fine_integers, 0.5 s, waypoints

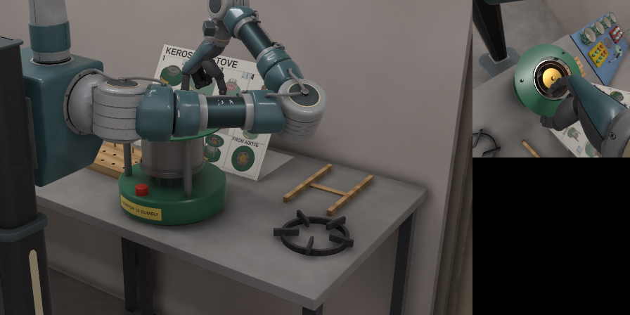R 406 -103 272, 9 -30 -95, -31 90 -31, 52, tips 15 14 124, 24 80 125, 6 80 125, -10 40 66, -22 40 58. Base. Camera -864 -1085 840, 75 53 -40, 58 -81 1
40564,-10255,27174,-5060,30240,-4804,5181,1481,1360,12423,2357,8035,12522,638,8047,12508,-1001,4025,6572,-2171,3952,5781,0,0,0

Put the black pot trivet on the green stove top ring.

40563,-10243,27156,-5057,30239,-4807,6400,1475,-922,12351,1715,10193,12464,610,4348,8438,-1002,4026,6618,-2166,3954,5928,-9,5,-1
